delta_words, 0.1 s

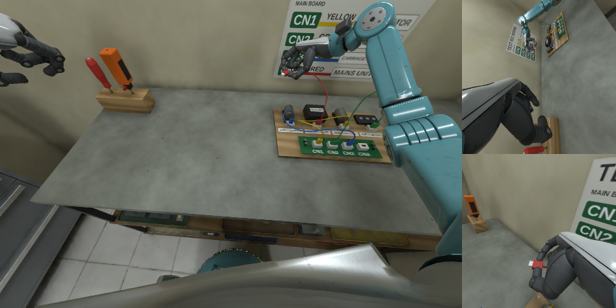R 178 281 503, -55 81 -20, -35 -1 94, 4, tips 16 33 106, 20 60 108, 6 45 63. L -344 157 272, -21 93 31, -83 0 -56, 14, tips 17 -26 106, 18 -67 108, 6 -44 74. Base. Camera 1249, 0 83 56, 100 0 0

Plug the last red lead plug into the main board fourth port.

R right 23 up 8 near 25 tipaway 3 ccw 6 tipright 7 close 4t502514493i501484490m500500501 L right 0 open 1t499500501i500499500m500500500 B500500500
